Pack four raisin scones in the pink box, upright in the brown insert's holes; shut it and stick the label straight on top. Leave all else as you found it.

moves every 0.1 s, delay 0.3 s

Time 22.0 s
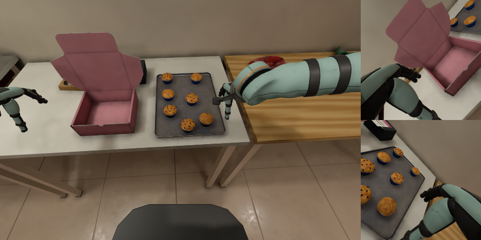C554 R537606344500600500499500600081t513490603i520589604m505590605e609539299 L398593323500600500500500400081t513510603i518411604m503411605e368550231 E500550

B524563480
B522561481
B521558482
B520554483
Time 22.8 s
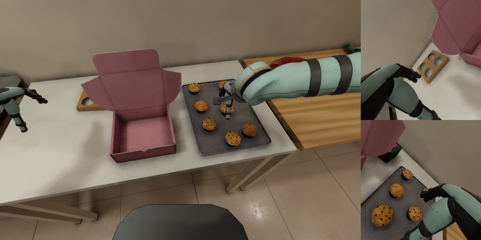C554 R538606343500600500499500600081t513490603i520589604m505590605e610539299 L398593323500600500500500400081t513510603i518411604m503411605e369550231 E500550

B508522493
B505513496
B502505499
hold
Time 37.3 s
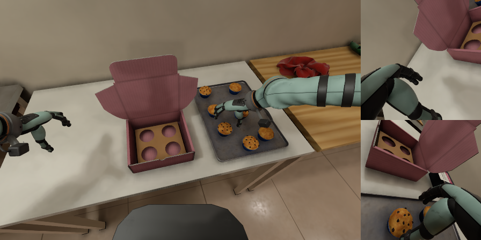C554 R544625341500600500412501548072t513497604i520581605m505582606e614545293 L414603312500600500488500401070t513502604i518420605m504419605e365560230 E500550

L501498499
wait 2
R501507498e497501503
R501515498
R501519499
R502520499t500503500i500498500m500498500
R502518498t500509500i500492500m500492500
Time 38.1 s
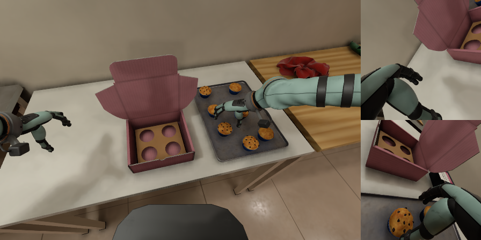C554 R544627341500600500412500548072t513497604i520581605m505582606e614545293 L414604312500600500488500401070t513502604i518420605m504419605e365560230 E500550

R502516498t500512500i500489500m500489500
R501509498t500510500i500490500m500489500
Rt500504500i500499500m500499500
hold
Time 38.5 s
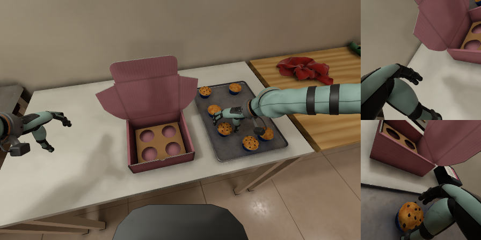C554 R544636341500600499412501548066t513500605i520578606m505579606e613550295 L414604312500600500488500401070t513502604i518420605m504419605e365560230 E500550

hold
R500485500t500505500i500497500m500498499
R499469500t500504500
R495459498
R489456497m500498500
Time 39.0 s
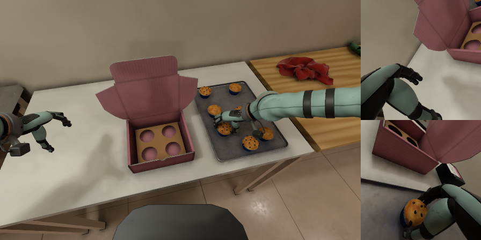C554 R544639341500600500412501548055t513506605i520573605m505574606e612552295 L414604312500600500488500401070t513502604i518420605m504419605e365560230 E500550

R478464497
R469477497t501504500e483485514
R467488497
R467496496
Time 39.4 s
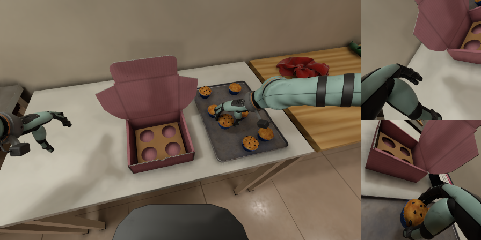C554 R542623341500600500412500548053t513507605i520572605m505573605e614543293 L414604312500600500488500401070t513502604i518420605m504419605e365560230 E500550

R462499495
R456499495
R452499495
R451499495
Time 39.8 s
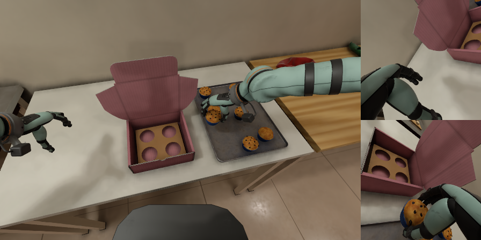C554 R528617340501600499412501548052t513507605i520572605m505573605e606539300 L414604312500600500488500401070t513502604i518420605m504419605e366560230 E500550

R452499495
R452499495
R452500494
R453500494
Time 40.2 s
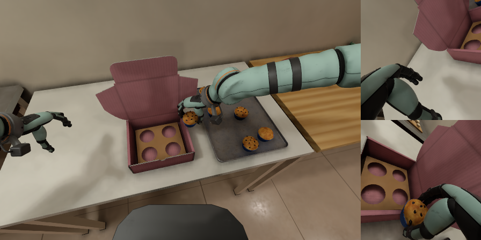C554 R507617338501600499412501548052t513508605i520572605m505573605e591542309 L414604312500600500488500401070t513502604i518420605m504419605e365560230 E500550

R453500495
R455500495
R465499496e467502502
R477498497t499504500i500497500m500498500
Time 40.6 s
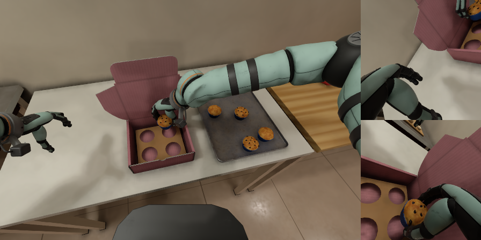C554 R485618336501600499412501548052t513508605i520572605m505572605e573546315 L414604312500600500488500401070t513502604i518420605m504419605e366560230 E500550

R489498498
hold
hold
hold
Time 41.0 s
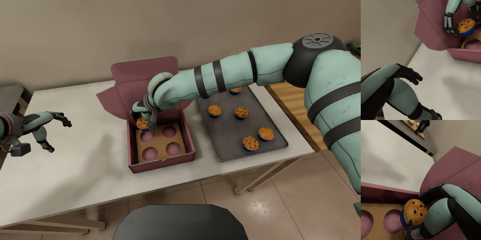C554 R469618334501600499412501548051t513508605i520572605m505572605e558547317 L415604312500600500488500401070t513502604i518420605m504419605e366560230 E500550

R501499499
hold
R501505499
R501515499
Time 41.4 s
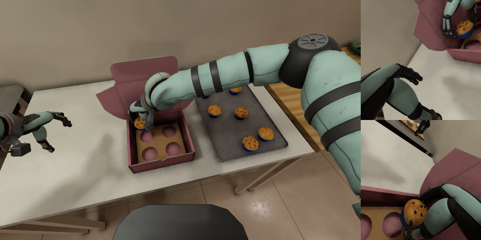C554 R468618334500600500412501548051t512508605i520571605m505572605e557548317 L415604312500600500488500401070t513502604i518420605m504419605e366560230 E500550

R501524499
R501529498
R502527498t501504500i499497500m500498500
R502521499
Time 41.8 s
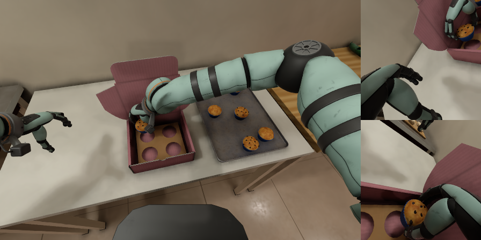C554 R468623334501600500412501548051t512508605i520571605m505572605e557550317 L415604312500600500488500401070t513502604i518420605m504419605e366560230 E500550

R501516499t501502500i500499500m500499500
R501513498t499500500i501500500m500501500
R501508499t499499500i501501500
R501502499t500498500i500502500m500502500
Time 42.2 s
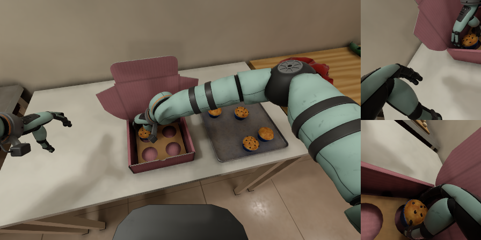C554 R468635334501600499412501548050t513508605i520571605m505571605e556560316 L415604312500600500488500401070t513502604i518420605m504419605e366560230 E500550

Rt500497500i500503500m500503500
Rt500497500i500503500m500504500
Rt500492500i500508500m500508500
Rt500492500i500508500
